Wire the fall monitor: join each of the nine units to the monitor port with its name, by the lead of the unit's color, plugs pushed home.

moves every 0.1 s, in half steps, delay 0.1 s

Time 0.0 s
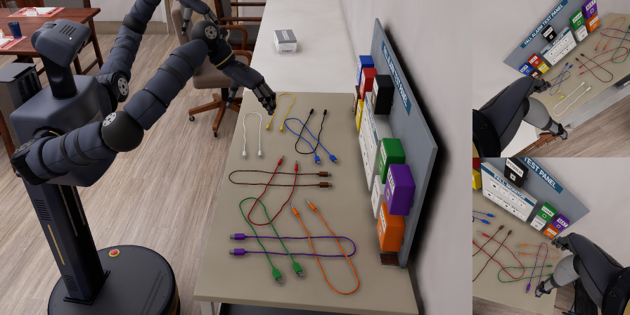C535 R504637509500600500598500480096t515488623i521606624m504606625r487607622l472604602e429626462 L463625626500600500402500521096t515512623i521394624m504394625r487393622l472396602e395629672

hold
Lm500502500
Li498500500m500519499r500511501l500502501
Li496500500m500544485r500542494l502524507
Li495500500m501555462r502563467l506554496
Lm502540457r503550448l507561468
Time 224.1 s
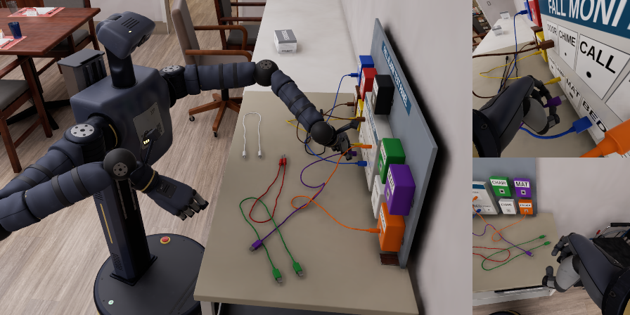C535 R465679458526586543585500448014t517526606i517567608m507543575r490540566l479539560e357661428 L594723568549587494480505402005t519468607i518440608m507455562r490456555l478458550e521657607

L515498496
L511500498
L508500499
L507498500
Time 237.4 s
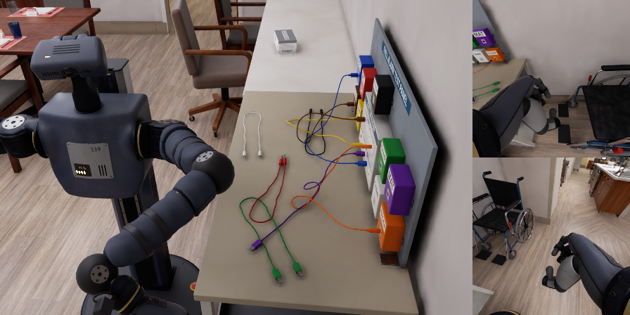C535 R320679429550586491483500401014t517526606i517567608m507543575r490540566l479539560e252661518 L467690360516586453403505475014t517473606i517432608m506457574r491460566l479461559e483640438

R503498500 B500500561
B500500568
L502500501 B500500573
B500500576
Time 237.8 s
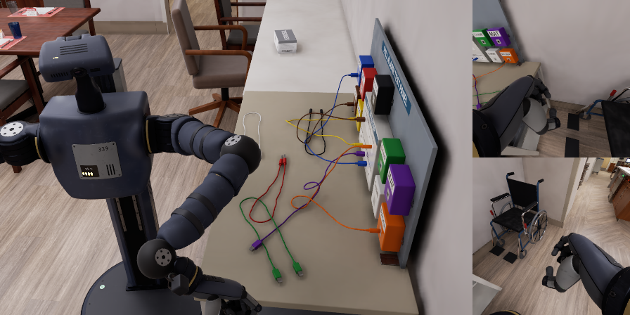C535 R340679417550586501502500400014t517526606i517567608m507543575r490540566l479539560e257661492 L497690377525586456409505458014t517473606i517432608m506457574r491460566l479461559e499640456

B500500578
L500498503 B500500578
B500500575
B500500571
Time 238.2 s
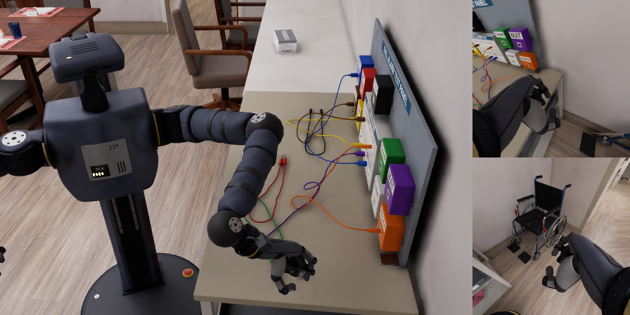C535 R368679408549586512525500403014t517526606i517567608m507543575r490540566l479539560e269661462 L531691405534587463421505438014t517473606i517432608m506457574r491460566l479461559e514640483

B500500566
L498500499 B500500559
B500500550
B500500540
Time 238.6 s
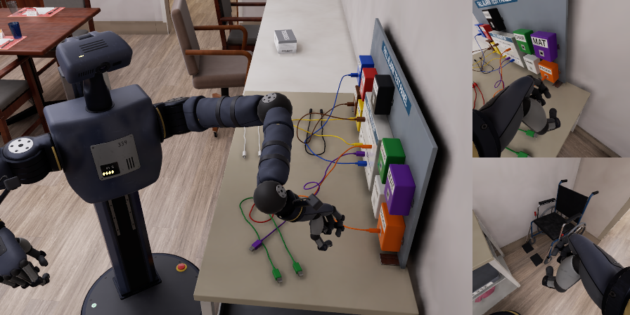C535 R394679406545586522544500410014t517526606i517567608m507543575r490540566l479539560e286661439 L553691436541587471435504424014t517473606i517432608m506457574r491460566l479461559e521640509

R497500500 B500500529
L497498498 B500500517
R496500499 L496498495 B500500507
hold
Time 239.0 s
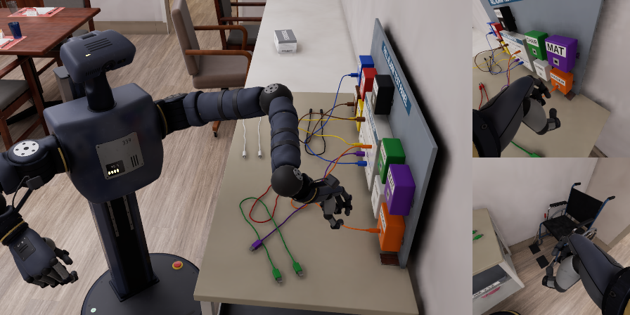C535 R405679407543586526552500415014t517526606i517567608m507543575r490540566l479539560e295661429 L561691451543587475443504418014t517473606i517432608m506457574r491460566l479461559e522640521

L498500499
hold
hold
L498502503500502500500
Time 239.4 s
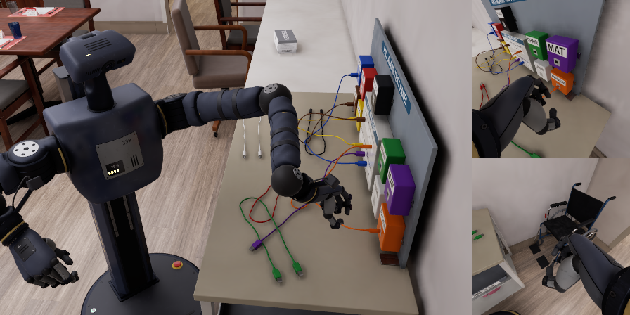C535 R405679407543586526552500415014t517526606i517567608m507543575r490540566l479539560e295661429 L561691451543587475443505418014t517473606i517432608m506457574r491460566l479461559e522640521

L483508510500518500500
L466516519500536500500
L454522528497548500500
L449526532497554500500
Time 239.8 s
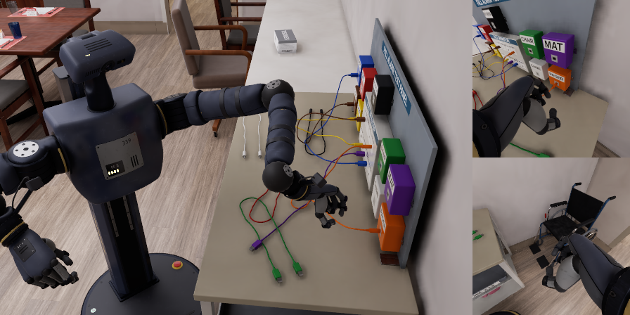C535 R405679406543586526552500415014t517526606i517567608m507543575r490540566l479539560e295661429 L556693454538587468429505429014t517473606i517432608m506457574r491460566l479461559e524640527

L446528529499556502500e517510588
L444528528500556503500e511510588
L446526529499556502500e507516588
L447528528499558502500
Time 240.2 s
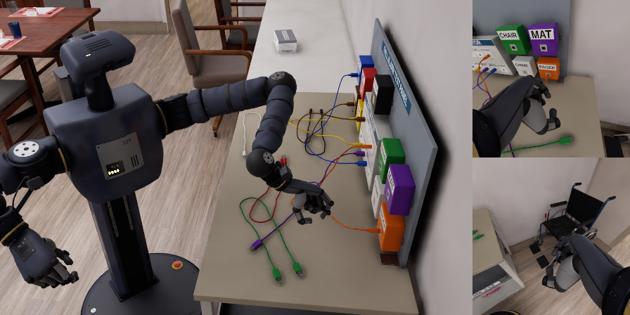C535 R405679406543586526552500415014t517526606i517567608m507543575r490540566l479539560e295661429 L543699459521586454407503464014t517473606i517432608m506457574r491460566l479461559e528642546

L448528529499558502500
L448528529500556503500
L448528526500556503500
L446528525499556502500
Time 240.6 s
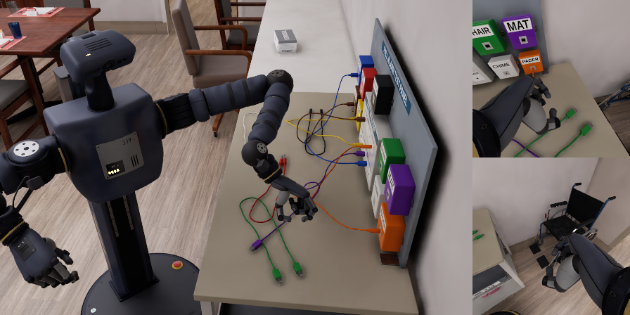C535 R405679407543586526552500415014t517526606i517567608m507543575r490540566l479539560e295661429 L531705465499586450400502507014t517473606i517432608m506457574r491460566l479461559e528649565

L448528526499556502500
L448528526500556503500
L449530525500556503500
L452534521499556502500
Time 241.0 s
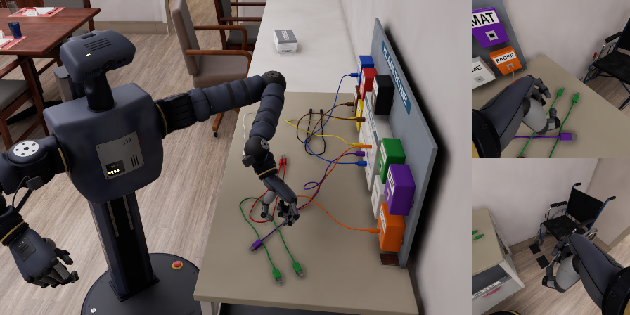C535 R405679407543586526552500415014t517526606i517567608m507543575r490540566l479539560e295661429 L519711471477586455412501547014t517473606i517432608m506457574r491460566l479461559e524657581

L458540519500554503500
L468542516500548503500
L482542507500532500500
L493542502500516500500
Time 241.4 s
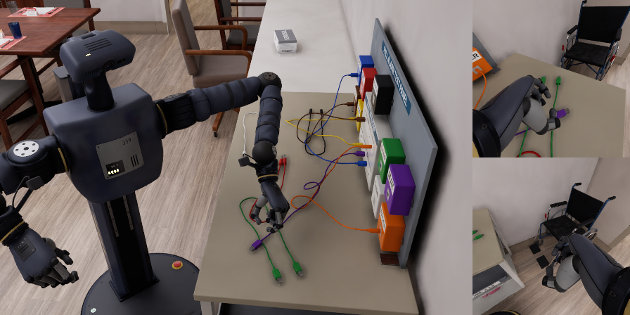C535 R405679407543586526552500415014t517526606i517567608m507543575r490540566l479539560e295661429 L510720475461585466435500576014t517473606i517432608m506457574r491460566l479461559e521661588

L497530500500506500500e503508492
Re501504498 L499516502500502500500e501510498
L499506502
L502502501
